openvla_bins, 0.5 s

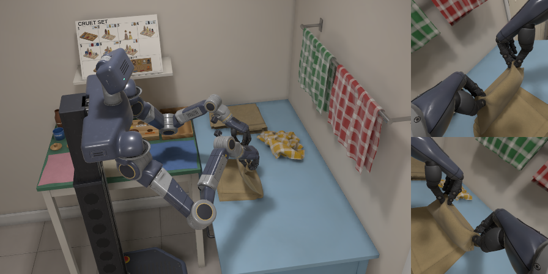R 183 118 1829, 9 70 71, 86 -42 30, 0, tips 18 38 124, 22 53 127, 2 48 125, -12 47 121, -27 49 110. L 166 41 1942, 14 90 41, -95 0 30, 2, tips 15 -38 124, 23 -54 127, 4 -55 125, -13 -47 122, -28 -49 109. Base. Camera 2117, -4 -82 -57

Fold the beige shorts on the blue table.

126 127 127 128 128 128 0 128 128 128 128 128 128 128 128 128 128 128 128 128 128 128 126 127 127 128 128 128 0 128 128 128 128 128 128 128 128 128 128 128 128 128 128 128 128 128 128
